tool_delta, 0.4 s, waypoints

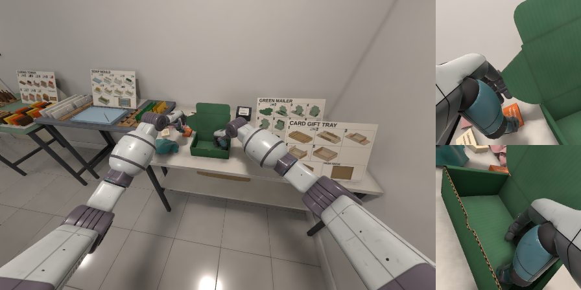R 14 629 674, -1 100 0, -51 0 86, 53, tips 22 22 153, 29 96 155, 6 95 155. L -210 521 752, 22 91 35, -12 38 -92, 37, tips 21 -29 153, 29 -87 155, 5 -87 155. Base. Head 4 42. Camera 1432, 0 67 75, 100 0 0

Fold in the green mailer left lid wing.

R501498516503500499503t499500500i502501500m500504501 L536549491504499501499t500500500i502501499m500499500 B500500500
